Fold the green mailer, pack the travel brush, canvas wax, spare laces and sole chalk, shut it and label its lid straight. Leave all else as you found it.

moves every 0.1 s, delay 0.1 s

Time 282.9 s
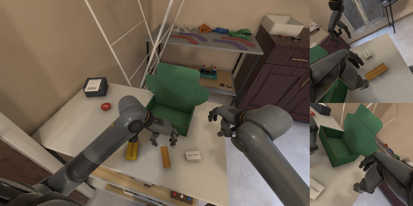C545 R563616335499599510487490599052t517513624i527581625m506581624r487540567e603609233 L509629324505600494401505488049t517486624i527421625m506420625r487460567e422619274 E517545

L500498498
hold
hold
hold
L501510494500501500500
L502520488
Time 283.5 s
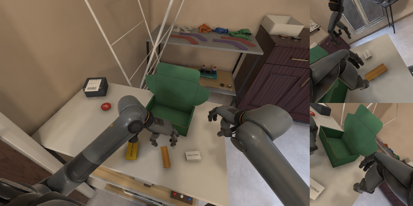C545 R563616335499599510487490599052t517513624i527581625m506581624r487540567e603609233 L509629323505600494401505489049t517486624i527421625m506420625r487460567e421619273 E517545

L502522486500501500500
L501520487t500497500i500503500m500503500
L501519489t500494500i500505500m500506500
L501516490
L501511493t500496500i499505500m500506500
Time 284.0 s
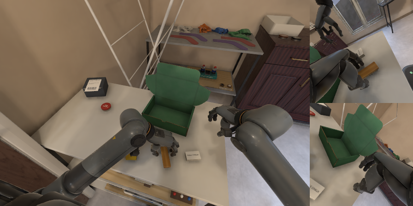C545 R563616335499599510487490599052t517513624i527581625m506581624r487540567e603609233 L510640317505600494401504490044t517484624i526423625m506423625r487460567e419620266 E517545

L500505497t500496500i499505500m500505500
Li500505500
L500500500t500496500
Lm500502499r500500499
Lt500492498i500505499m500505498r500500497
